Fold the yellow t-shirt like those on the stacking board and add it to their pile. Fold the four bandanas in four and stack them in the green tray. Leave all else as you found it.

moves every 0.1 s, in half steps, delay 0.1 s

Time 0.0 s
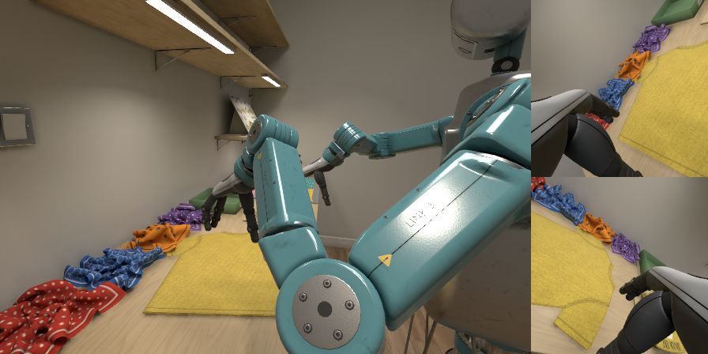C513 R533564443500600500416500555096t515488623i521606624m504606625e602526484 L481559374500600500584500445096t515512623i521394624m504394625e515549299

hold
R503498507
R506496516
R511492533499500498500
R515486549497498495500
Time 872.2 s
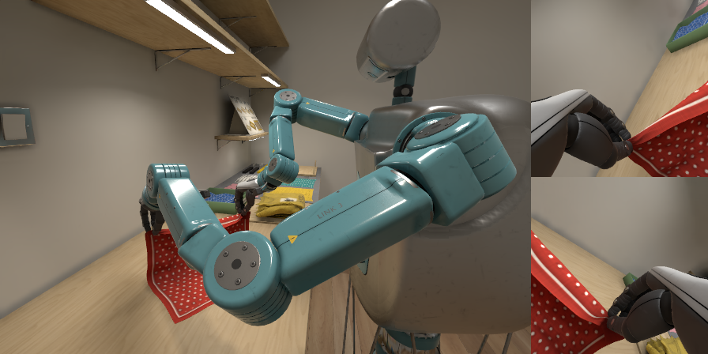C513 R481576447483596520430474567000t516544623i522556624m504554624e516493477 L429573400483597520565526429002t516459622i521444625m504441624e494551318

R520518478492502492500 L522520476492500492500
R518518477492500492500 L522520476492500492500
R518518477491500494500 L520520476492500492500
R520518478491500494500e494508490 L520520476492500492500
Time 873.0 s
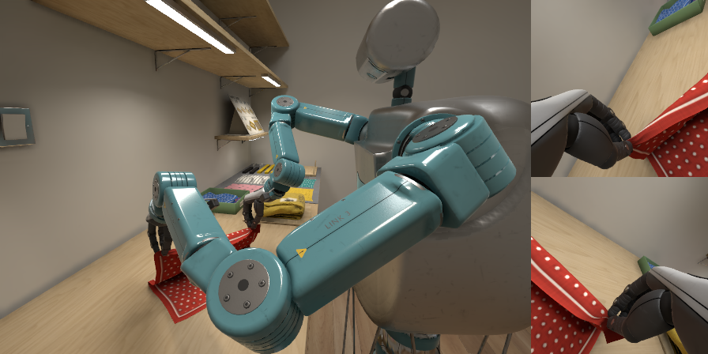C513 R490584437493599508430489571000t516544623i522556624m504554624e514498475 L438581390493599508567511427002t516459622i521444625m504441624e497553311

R519520480493500494500 L520522476491500494500
R517518479493500494500 L518522477491500494500
R516518483493500494500 L515520479493500494500
R513516487495500495500 L514516483495500495500
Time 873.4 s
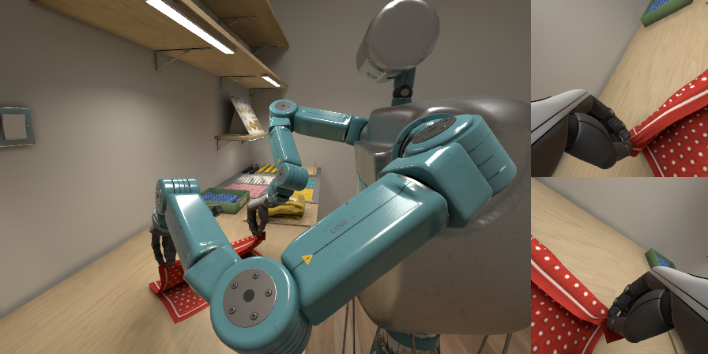C513 R494588433497600503429496571000t516544623i522556624m504554624e513501474 L442586385498600503568504427002t516459622i521444625m504441624e499554307

R509512490497500497500 L511512488497500497500
R506508493497500497500 L506508491
L501504494499500498500
hold
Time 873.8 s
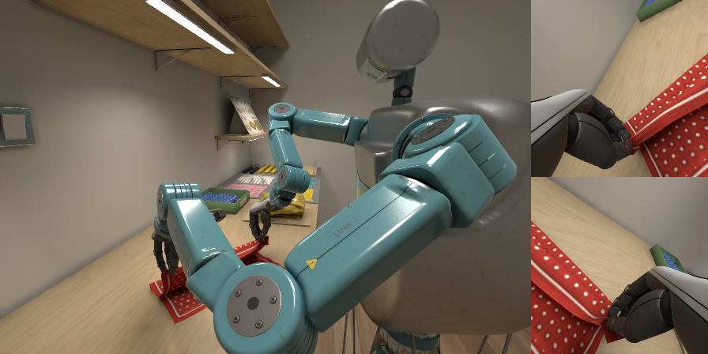C513 R496590431500600500429500571000t516544623i522556624m504554624e512504473 L444588382500600501568501427002t516459622i521444625m504441624e500554305

L500500502500500500500
hold
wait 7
R502502499 L502502499
R505506495501500502500e497516497 L505506495501500502500
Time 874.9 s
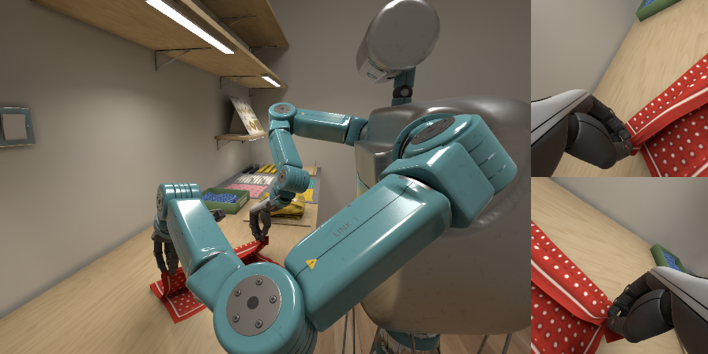C513 R496590431500600500429500571000t516544623i522556624m504554624e512504473 L444588382500600500568500427002t516459622i521444625m504441624e500554305

R508510492e495528495 L508512492
R511514490503500503500e494532492 L511516488503500503500e511504478
R513518489503500503500e494542492 L513524487503500503500
R516520485505500503500e493548488 L516526485503500503500
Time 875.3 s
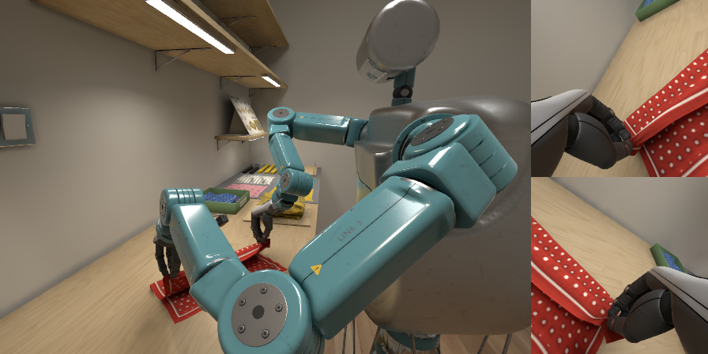C513 R497592429498600501429498571000t516544623i522556624m504554624e511508472 L445590381498600502568502427002t516459622i521444625m504441624e502555303

R516524485505502503500e492544480 L516528485503500503500
R514524485505500505500 L516528483505500503500
R515526487505500505500 L514530483505500505500
R513526487505500505500 L514530485505500505500
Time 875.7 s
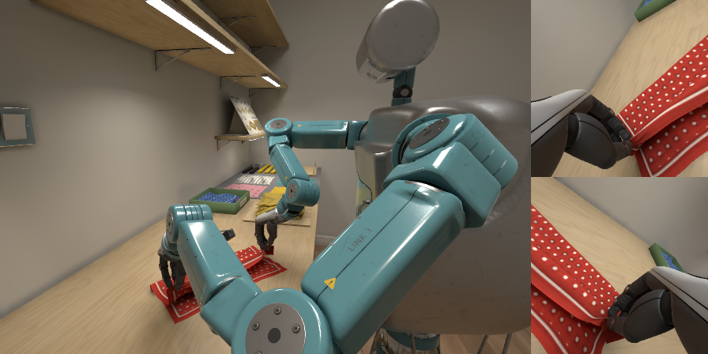C513 R500597427496600505430493571000t516544623i522556624m504554624e510517468 L449596378496600505568506427002t516459622i521444625m504441624e506558298

R513528487505498505500 L513530487507500506500
R511528486507498506500e496536472 L514530485507500506500
R511526488507498504500e501542480 L511526486505500505500
R509522490505498503500e503538486 L509522488505500503500
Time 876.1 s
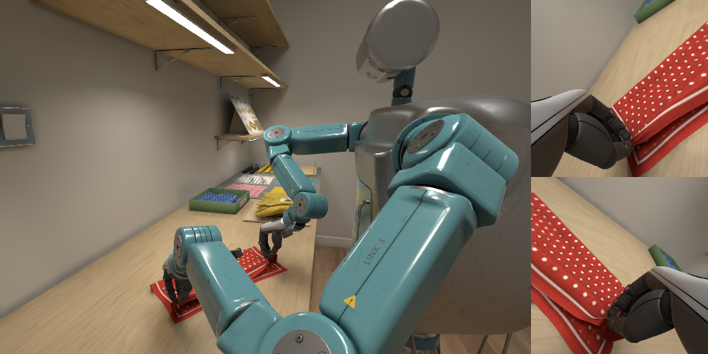C513 R503602424492599509430488570000t516544623i522556624m504554624e509523462 L451602375492599509567512427002t516459622i521444625m504441624e512561293

R506516493e502526490 L506516493
R503512495501500502500 L503512495501500502500
hold
hold
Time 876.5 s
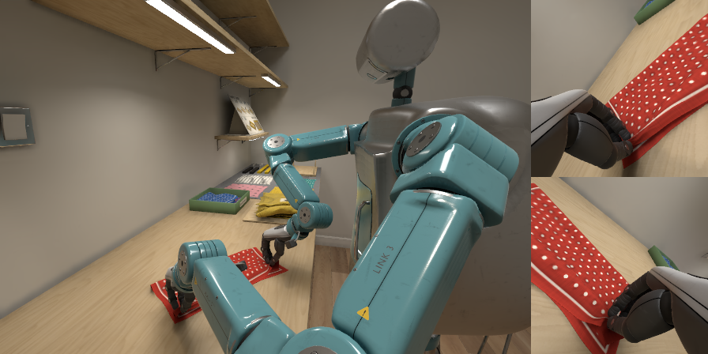C513 R504606422490599512429484569000t516544623i522556624m504554624e509530460 L453606373490599511567515428002t516459622i521444625m504441624e515562290

L500500500
hold
hold
R502500499t501508497i499493498 L502500499
R502500499499500498500t500501499i499497499m500501500 L503500497
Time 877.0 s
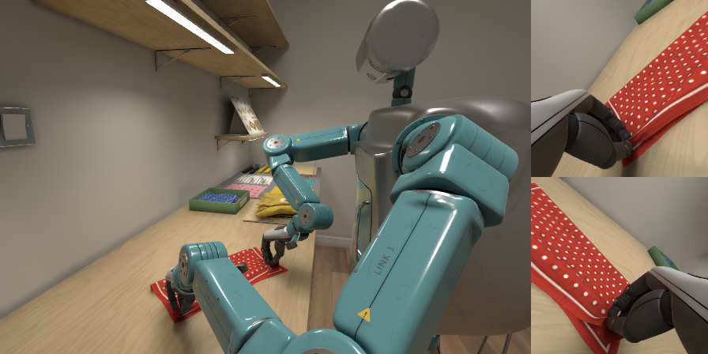C513 R504606422489599512429484569000t516544623i522556624m504554624e509530459 L453606373489599511567515428002t516459622i521444625m504441624e515562290

R505498497497498497500t500493501i499502500m500504501 L505498495t500501500i500499500
R505498497495498497500t500491502i500504501 L505496495t500506502i500496501m500498501
R505496495495500497500t500488502i500508501m500507501 L505496495t499509502i500494501m500497501
R503496497497500495500t500493501i500504501m500504501 L505498497
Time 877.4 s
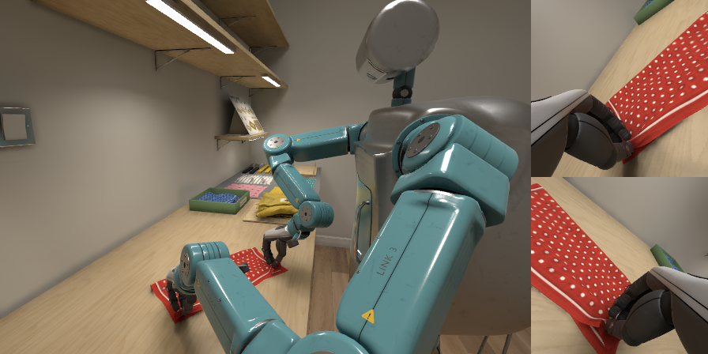C513 R505606421491599509429488569006t515537624i521558625m504558625e509529460 L454605372489599511567516428006t516462623i521442625m504440625e516562289

R503494497497500495500t500493500i500506500m500506500 L505496497t500508500i500494500m500496500
R503494497497498497500t500499500i500501500m500502500 L503494495t500503500i500498500m500499500
R505494495497498497500t500495500i500506500m500506500 L503492495t500506500i500494500m500495500
R505492495497500497500t500498500i500502500m500502500 L505494495t500503500i500498500m500498500
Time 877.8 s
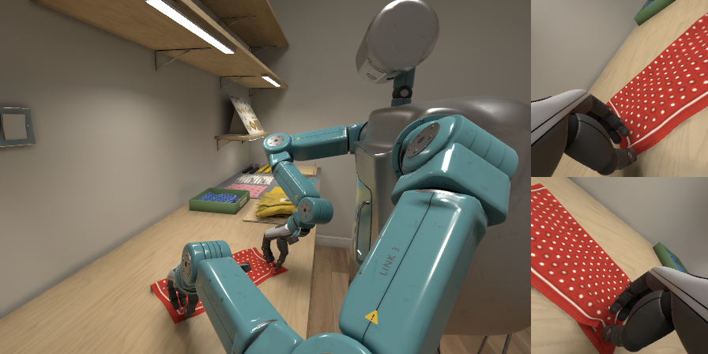C513 R506605421494600507428491569019t515530624i521564625m504563625e509529462 L455605371489599511567515428018t515470624i521437625m504437625e516561288

R503492497497500497500t500493500i500506500m500506500 L505492495t500507500i500494500m500493500
R503490497497500497500t500498500i500501500m500501500 L505490495t500502500i500498500m500498500
R505490497497498497500t500494500i500506500m500506500 L503488495t500506500i500493500m500494500
R505490497497498497500t500495500i500505500m500505500 L503490497i500495500
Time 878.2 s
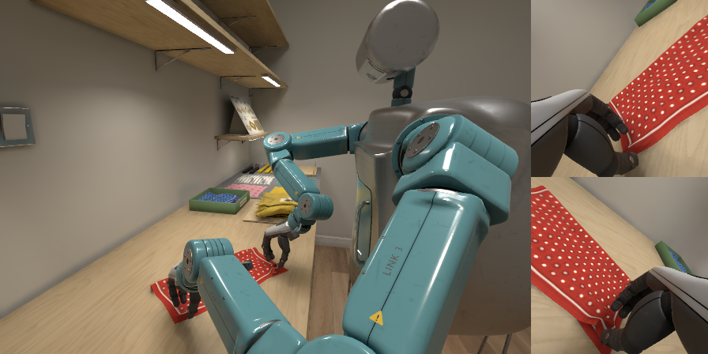C513 R507603420496600504428494569028t515525625i521568625m504568625e509528463 L456603370489599511567515428029t515475624i521432625m504431625e517560287

R503494497 L500494498m500496500
hold
hold
hold
R498490501t500495500i500504500m500505500 L500490500t500506500i500495500m500495500
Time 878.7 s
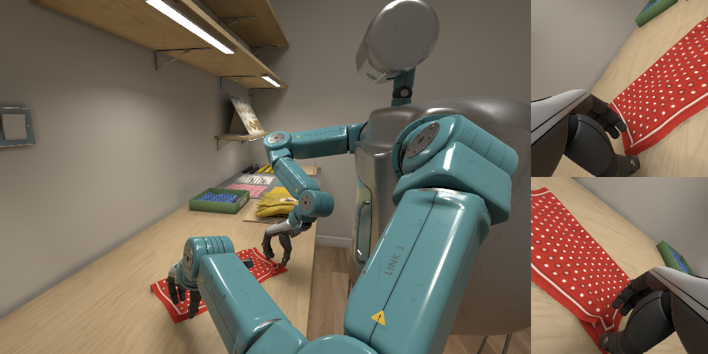C513 R507602419497600503427496568038t515521625i521573625m504573625e509527464 L456602370489599511567515428037t515479624i521427625m504427625e517560286

R497480505498496500500i500505500 L500480502
R494466509499492498500 L497466503
R491458510499486498500t500499500i500501500m500501500e503456523 L496458507500498498500t500502500i500499500
R487462511498482500500t500494500i500505500m500505500e504450526 L494460509502488499500t500506500i500494500m500494500
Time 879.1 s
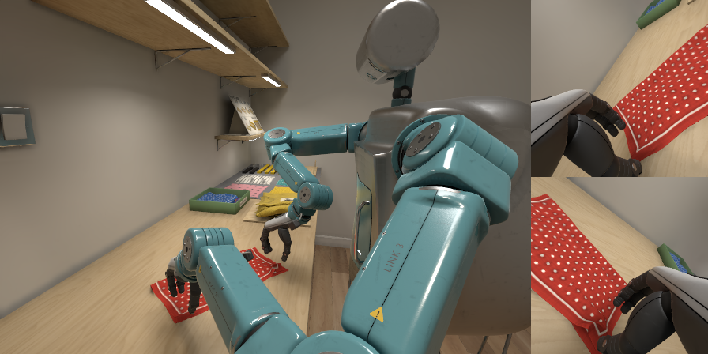C513 R506597420498600502424497565047t515516625i521578626m504578625e509524466 L455597370489599511567515428047t515484624i521422625m504422625e516559286

R485472511498476501500i500506500m500506500e509458533 L498472510503476497500
R483478512498474501500m500505500 L500480510503470495500
R481480512496474501500 L501480513503470495500
R481484512496474501500 L501484513503470495500
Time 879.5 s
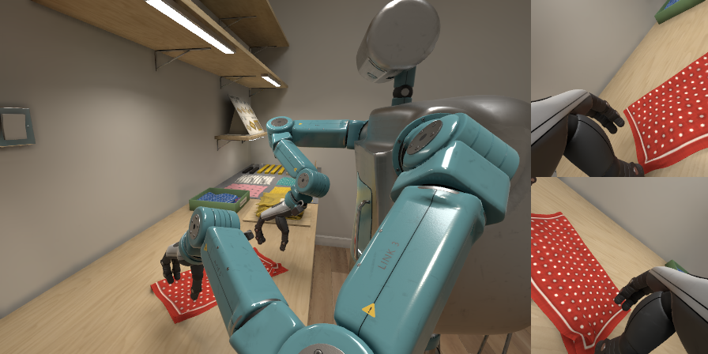C513 R503591422497600500414498552057t514511625i521583626m504583625e511515473 L455591372491599512579515440058t514489624i521417625m504417625e514559289

R481484512496474501500 L503484515503470495500
R479486511498474501500 L505486515503470495500
R479488511498476501500 L506486518503470495500
R477490511496474501500e524474537 L506490520501470494500
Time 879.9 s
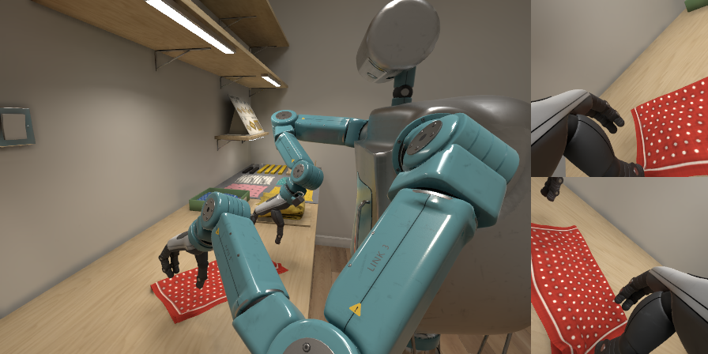C513 R499588425497600497406498535058t514511625i521583625m504583625e515509482 L456587375492599513590513459058t514490624i521417625m504417625e513563295

R477490509496474501500 L508492520501470494500
R477492509496474501500 L509492521503472495500
R475492509496474501500 L511492521503472495500
R473494510496474501500 L513494524503470495500
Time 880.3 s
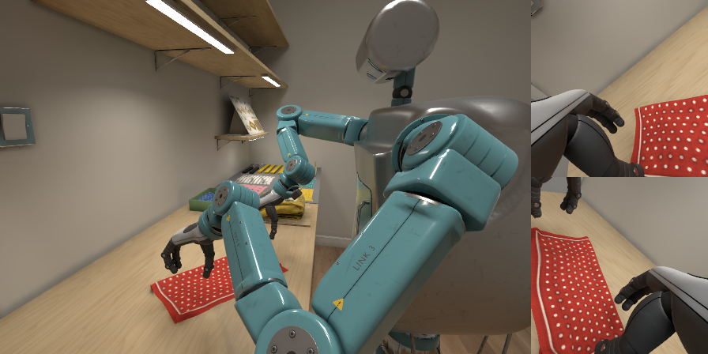C513 R494586426497600493401498516058t514511625i521583625m504583625e520504489 L457586379493599513597509479058t514490624i521417625m504417625e511566303

R471496508496476501500 L512496526501470494500e488508549
R474498504498478501500 L513498524501474494500
R477498503498482501500 L512500519501478494500
R483500502498486501500e515510522 L509500514501484496500
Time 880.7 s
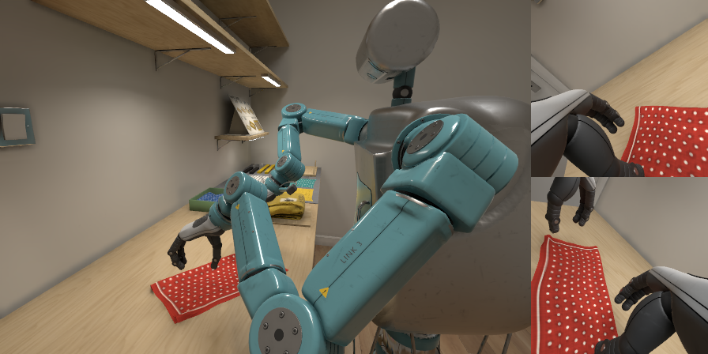C513 R488585428498600491400498499058t514511625i521583625m504583625e525502495 L460585384495599514600505500058t514490624i521417625m504417625e509569313

R489500504498490501500e514516520 L506500510500490498500
R496500501e507510512
L501500502500498500500
hold
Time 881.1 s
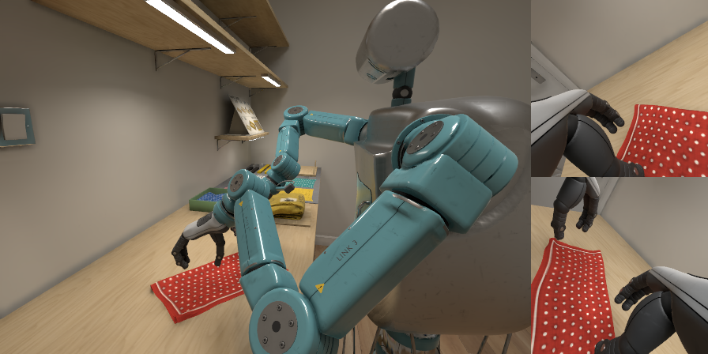C513 R486585428498599489400497494058t514511625i521583625m504583625e527504499 L461585386495599514600504506058t514490624i521417625m504417625e509570317

R500500500 L500500500
hold
hold
hold
Le481476483
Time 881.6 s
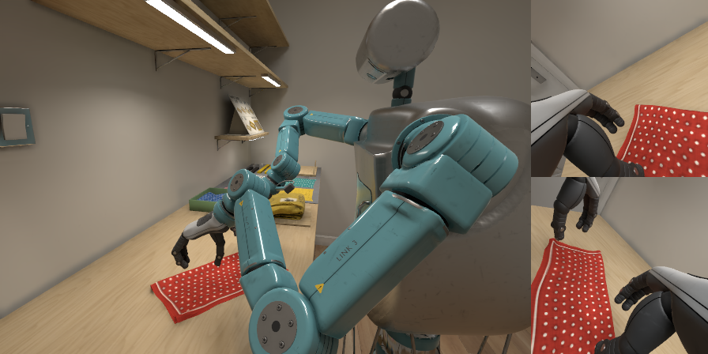C513 R486585428498599489400497494058t514511625i521583625m504583625e527504499 L461585386495599514600504506058t514490624i521417625m504417625e509570318

Le464452469
Le457438465
L500500500e458436469
Le459434474
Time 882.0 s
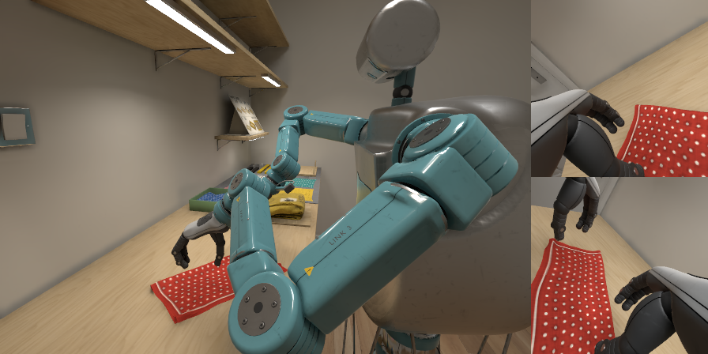C513 R486585428497599489400497494058t514511625i521583625m504583625e527504499 L461585386495599514600504506058t514490624i521417625m504417625e503562313

Le462432479
Le467432484
Le470434487
L500500500
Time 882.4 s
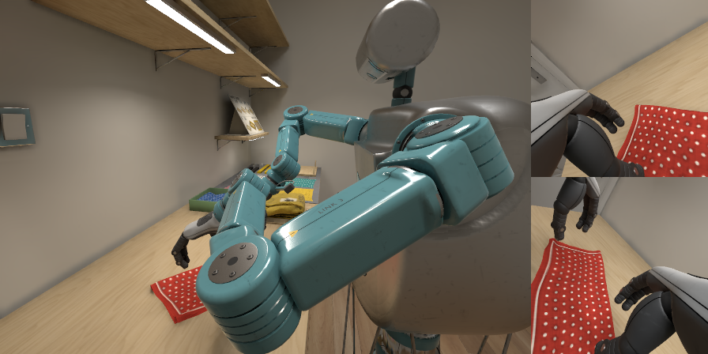C513 R486585428497599489400497494058t514511625i521583625m504583625e527504499 L461585386495599514600504506058t514490624i521417625m504417625e495548308

Le493482496
hold
hold
hold
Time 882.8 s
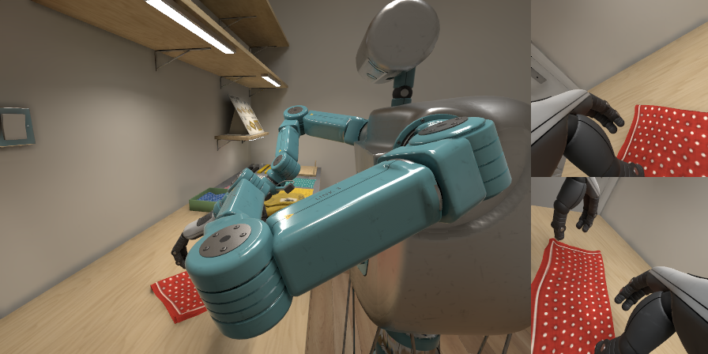C513 R486585428497599489400497494058t514511625i521583625m504583625e527504499 L461585386495599514600504506058t514490624i521417625m504417625e493542308

R494500499500496500500 L505500503500498500500
R484500496500492500500t501498500i500501500m500501500 L508500508500496500500t501501500i500499500m500499500
R475500492498488500500 L515500514500492500500
R465502490498484500500 L520502519500490500500
R456502487498478500500 L527502523502486500500t500501500
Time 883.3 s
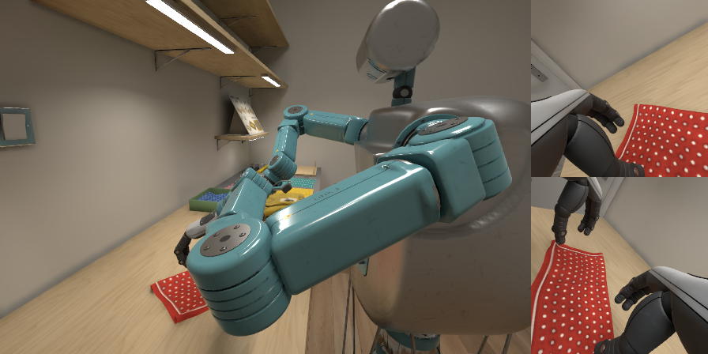C513 R484585427498599489401497489060t515509625i521584626m504584625e527504498 L463585388495599514599504510059t515490624i521416625m504416625e492543310

R452504486498472500500 L529504525502484500500
R450504484498470500500 L528506527502482500500
R452506486498470500500e486500482 L529506525500482500500
R456508487496470499500e486504482 L527508523500482500500
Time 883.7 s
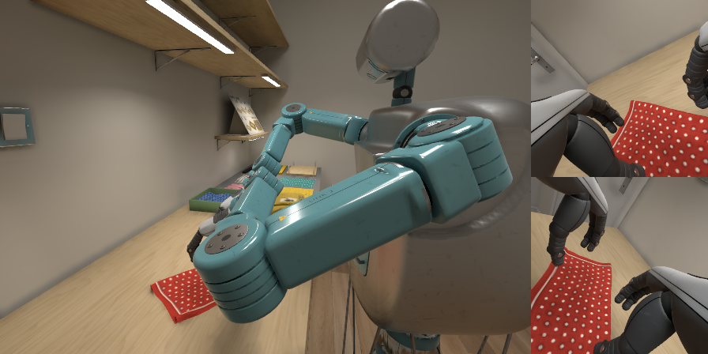C513 R474586424501599488404498471060t515509625i521584625m504584625e524502495 L469586393493599514598504520060t515491624i521416625m504416625e492547318

R462510489496468499500e484502480 L524510522500482500500
R465512490498468500500e480494471 L520512519502480500500
R469512491498470500500e478488464 L519512517502482500500e503510538
R473510492498472501500e482500473 L515512514500484500500e496494532
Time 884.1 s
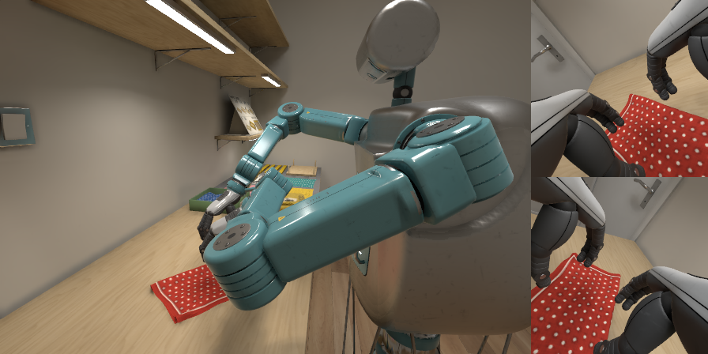C513 R466588422505599486413498450060t515509625i521584625m504584625e521502490 L474588397491599514594504534060t515491624i521416625m504416625e493551327

R477510494498474501500e492536498 L512512511500484500500e489480528
R482514496498474500500 L508512508502484500500e490474526
R488518497498470500500 L507514506502482500500e490476524
R492524498498472500500 L505522503500484500500e497490522
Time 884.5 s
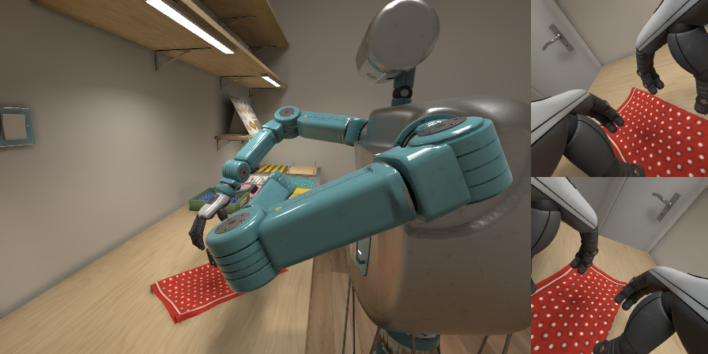C513 R461590420508599486424497435060t515509625i521584625m504584625e519508488 L476590400489598513589504545060t515491624i521416625m504416625e491548333

R496532501498480500500 L501532502500488500500e505506514
R500542500498488500500 L502544500500494500500e509518506
R500550498 L502550500e510522500
R500552500 L500550500e510522500
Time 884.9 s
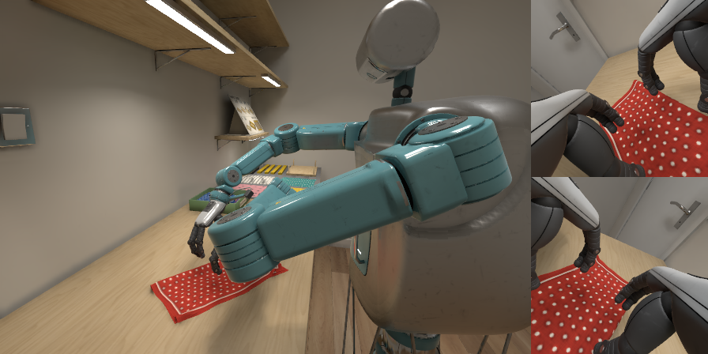C513 R460596420511598486435496424060t515509625i521584625m504584625e519521489 L477597400487598512585504553060t515491624i521416625m504416625e492548337

R500544500 L500544500e510518500
R502534500 L500534500e508514500
R500524500 L500524500e506508499
R498514500 L500514500
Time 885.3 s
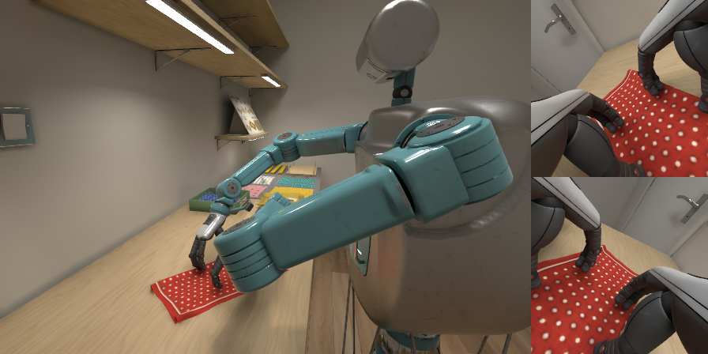C513 R460606420511598486436496424060t515509625i521584625m504584625e519528487 L477606400487598512585504553060t515491624i521416625m504416625e494552337

L500506500
R500502500
Rt499500500 L500500500
hold
Rm500501500
R500504500 L500504500
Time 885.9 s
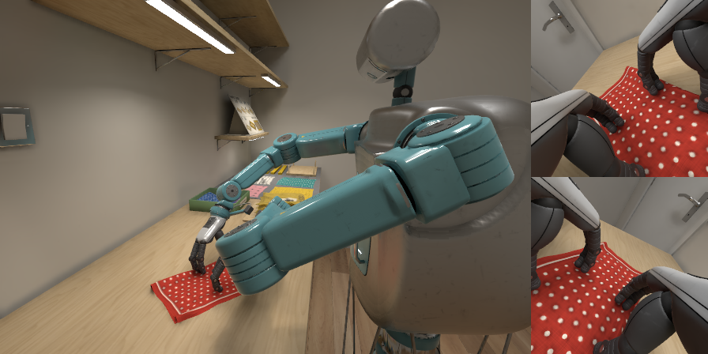C513 R460607420511598486436496424060t515509625i521584625m504584625e519529486 L477608400487598513585504552060t515491624i521416625m504416625e494552337

R500506500 L500506500
R502508500 L500508502
hold
R502508500
Rt499502500i500498500m500498500 L498508500t500499501
R500510500t500507500i500496500 Lt501494500i500503500m500502500
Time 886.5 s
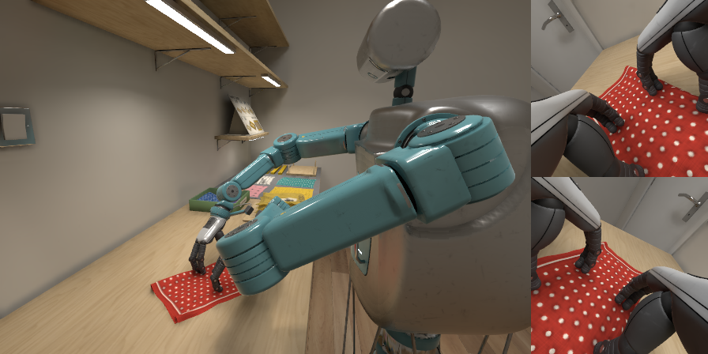C513 R460608420511598486435496424060t515509624i521584625m504584625e519529486 L477608401488598513585504552060t514490624i521416625m504416625e494552337

Rt501514499i500492499m500496499 Lt501490500i500506500m500503500
Rt501519498i500489499m500494499 Lt501485499i500509500m500505500
Rt501519498i500490499m500493499 Lt501483498i500510499m500506499
Rt500511499m500493500 Lt501486498i500508499m500507499
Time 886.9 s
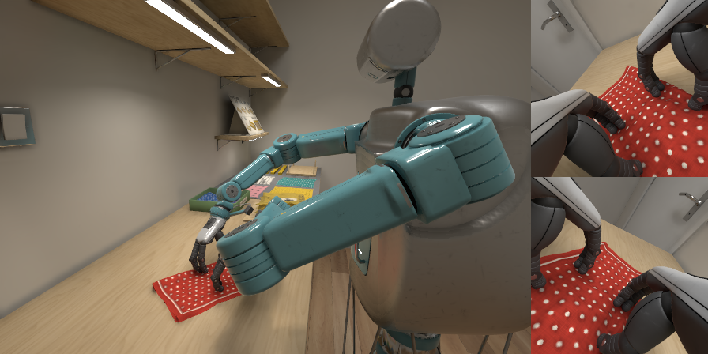C513 R460608420511598486435497424041t517522624i521575625m504580624e519529486 L477608401488598513585504552046t515482624i521423625m504419625e494552337

Rt499504500 L500508498t500492499
Rt499497501i500501501m500498501 Lt500501500i499500500m500503500
R503508503500500500500t499491501i500505501m500501501 Lt499508502i500496501m500500501
Rt499487501i500507501m500503501 Lt499512502i500494501m500498501
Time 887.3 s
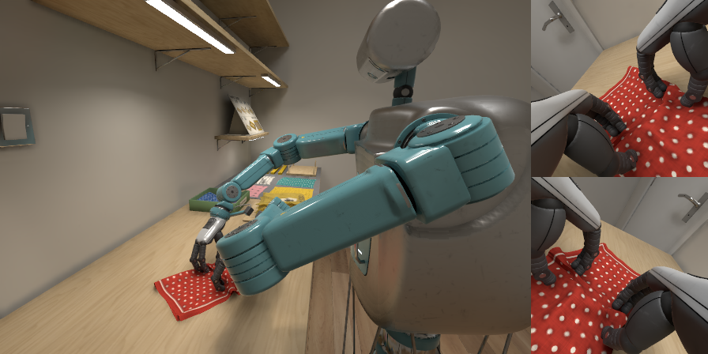C513 R460608419510598486436495424031t516528623i521572625m504575624e519530486 L477608400487598513585505552032t516472623i521428625m504424624e495553337

Rt499487501 Lt499513502
Rt498487501m500503501 Lt499513501i500497500m499498501
Rt498489501m500503501 Lt498513501m499498501
Rt498490501 Lt498512501
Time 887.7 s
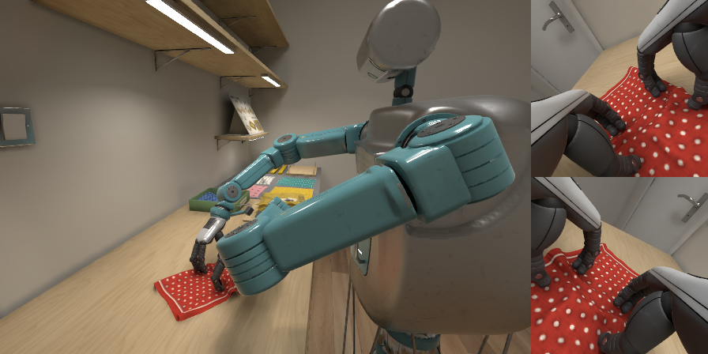C513 R460608419510598486435495424044t516519624i521578626m504577625e519530486 L477608400487598513585504553043t516480624i521422626m504422625e494553336

Rt499497501i500499500m500501500 L502510500t498508501i500502500m500501501
Rt499500500 Lt499501500i500501500m500501500
Rt500506500i500496500m500498500 L502510500t500493499i500504499m500502499
Rt500510499i500494499m500496499 Lt500488498i500506499m500503499
Rt500516498i500491499m500494499 L500508500t500483498i500509499m500505499
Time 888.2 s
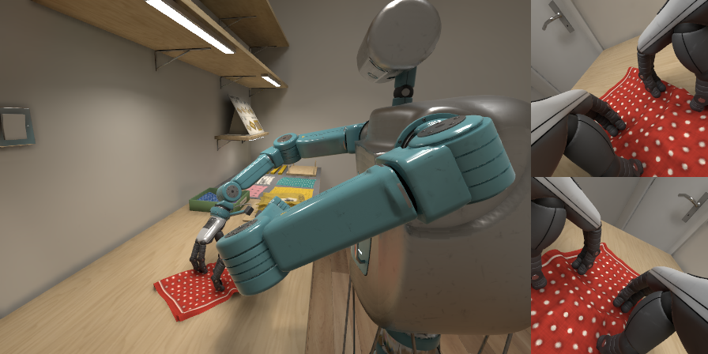C513 R460608420510598486435496424046t516517624i521576626m504579625e519529486 L477608401487598513585504553046t516484624i521424625m504423625e494553337

Rt501521495i499488497m500492498 Lt501478495i500512498m500508498
Rt501518496i499489498m500492499 Lt501480495i500512497m500509498
Rt500510497m500493499 L500508500t501487497i500509498m500508499
R501508502t499500501i500498500m500496501 Lt500499501i500503500m500504501
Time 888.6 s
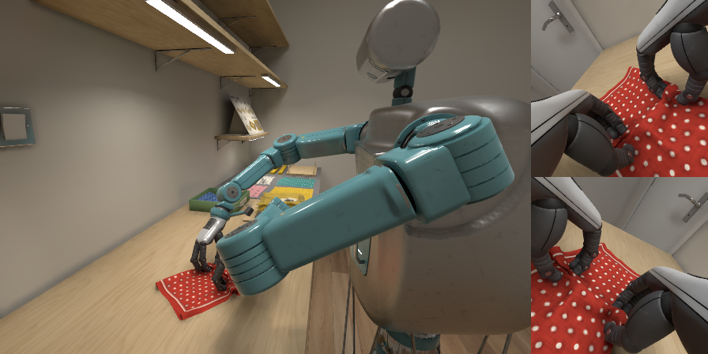C513 R460608419510598486436495424016t517537621i520564623m505571623e519530486 L477608400487598513585504552014t517462620i521436623m504430623e495553337

R501508502t499495502i501501501 L502506500t499506503i500499502
R501510502t499494502i501502501 L502508500t499507503i500498502
Rt499494502i500502501 Lt499506502i500498501m500501501
R503512503t499495502i500502501m499499501 L502510500t499505502
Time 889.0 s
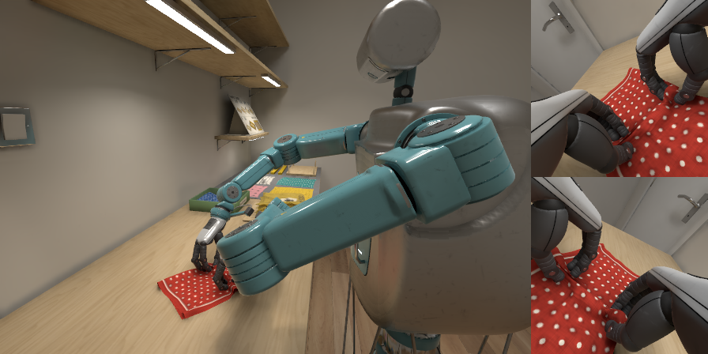C513 R460608419510598485436495424013t516537621i521562624m505568624e519530486 L477608400487598512585505552011t516462621i521438624m504433623e495553337

Rt499495502i500502501 Li500498501m500501502
Ri500502501m500500502 Lt499505502
Rt500494501i500502500m500501501 L502510500t499507501i500497500m500499501
Rt500492501i500504500m500502501 Lt499509501i500496500m500497501
Rt499491501i500504500m500503501 L502510500t499511501i500495500m500496501
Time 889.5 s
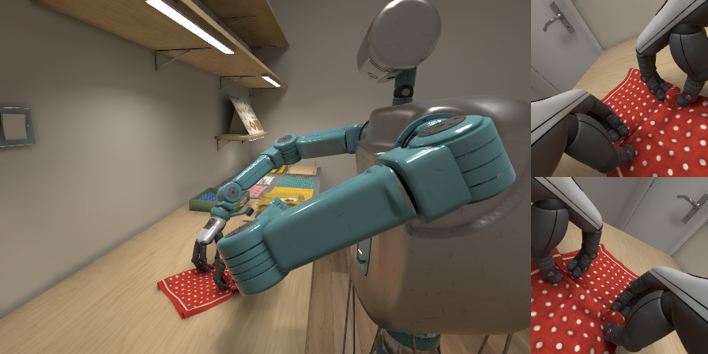C513 R460608419509598485436495424019t516533623i521566625m504567624e519530486 L476608400486598512585505553016t516466623i521435625m504434624e495553337

Rt499491501 Lt499511502
R503512503t499491502m499503502 Lt499511502m500496502
Rt499495501 L502508500t499505501m500497501
Rt499502501i500498500m500501501 Lt500499500i500503499m500499500
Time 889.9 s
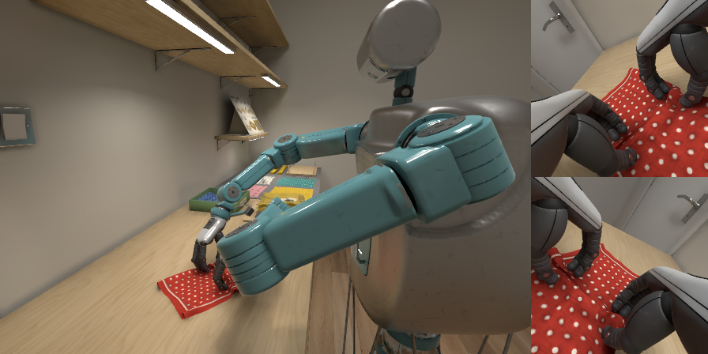C513 R460608419510598485435495424026t516528623i521569625m504568624e519530486 L477608400487598513585505553025t516471623i521430625m504432624e495553337

R501512502t500508499i500494499m500499500 Lt500494499i500505499m500501500
Rt500512497i500492498m500498499 Lt500492499i500506499m500502500
R501512502t501514496i500491498m500495499 Lt500489498i500507499m500504500
Rt501511496i500493498 L500510500t501483495i499511497m500507499
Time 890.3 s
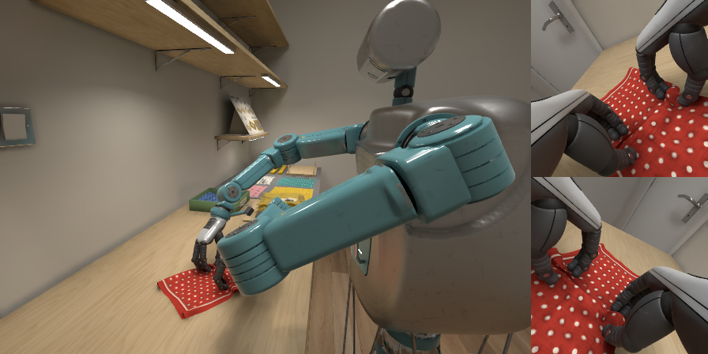C513 R460608419510598486436495424021t516531623i521566625m504568624e519530486 L477608401487598513585504552021t516469623i521434624m505432624e495553337

Rt501510497i500493498m500495500 Lt502483493i499512496m500508498
Rt501512495i499491497m500494499 L502508500t501487495m500507499
R501510502t501513495i499491497m500494499 Lt501489495i500509497m500506499
Rt501513495i499490497m500494499 Lt501488495i500510497
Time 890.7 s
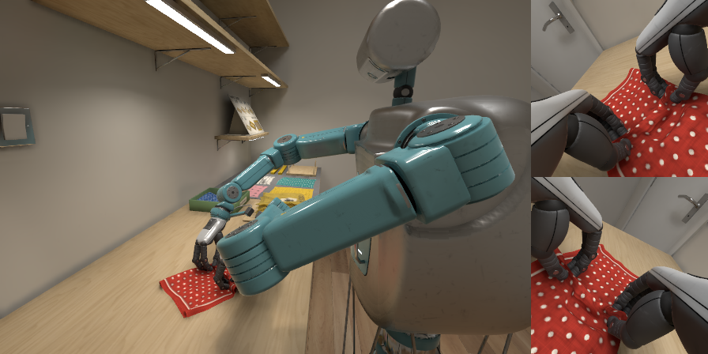C513 R460608419510598485436495424003t517543620i521558623m505563623e519530486 L476608401487598512585505552003t516457620i520441623m505437623e495553337

R501512504 L502510500m500505499
Rt501511496 Lt501490496i500509497
Rt501509497i500491497m500496500 Lt501492498i500508498
Rt500506498i500493498m500497500 Lt500494499i500507499m499504500
Rt500503500i500495499m500498501 Lt500496499i500505499m499503500
Rt500501500i500496499m500499501 Lt500498500
Rt499499501i500497500 Lt499500500i500503499m500502500
